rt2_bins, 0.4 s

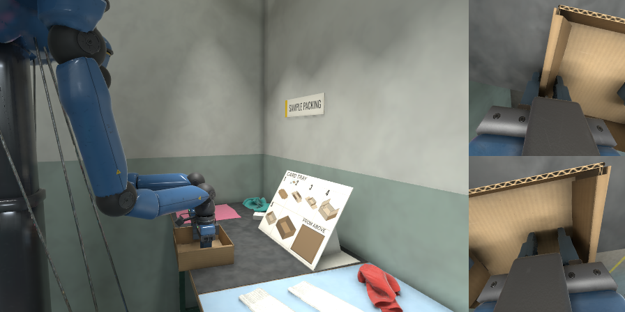R 419 -27 15, 1 0 -100, -9 -100 0, 39. L 426 142 34, 2 12 -99, -10 -99 -12, 28. Base. Camera 155 -943 462, 38 92 -10, 93 -38 -1

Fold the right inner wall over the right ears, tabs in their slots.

0 128 128 128 128 128 128 147 128 132 129 121 128 128 219 128 128 128
